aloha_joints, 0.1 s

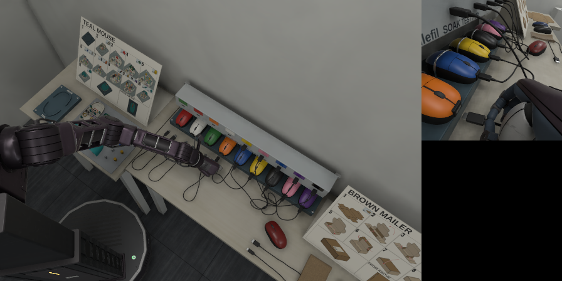R joints 34 16 118 76 -27 -37 30, 146 -630 32, 40 -29 -87, -75 -65 -13, 0, tips 15 32 91, 16 44 92, 5 36 57, -8 34 51, -18 34 46. Torso joints 799. Base. Camera -347 -505 1293, 43 -9 -90, -17 -99 2
[0.594, 0.281, 2.059, 1.321, -0.464, -0.640, 0.526, 0.00, 0.015, 0.032, 0.091, 0.016, 0.044, 0.092, 0.005, 0.036, 0.057, -0.008, 0.034, 0.051, -0.018, 0.034, 0.046, 0.799, 0.000, 0.000, 0.000]

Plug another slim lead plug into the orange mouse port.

[0.607, 0.307, 2.092, 1.324, -0.402, -0.690, 0.552, 0.00, 0.015, 0.036, 0.089, 0.017, 0.040, 0.090, 0.005, 0.036, 0.057, -0.008, 0.034, 0.051, -0.018, 0.034, 0.046, 0.799, 0.000, 0.000, 0.000]
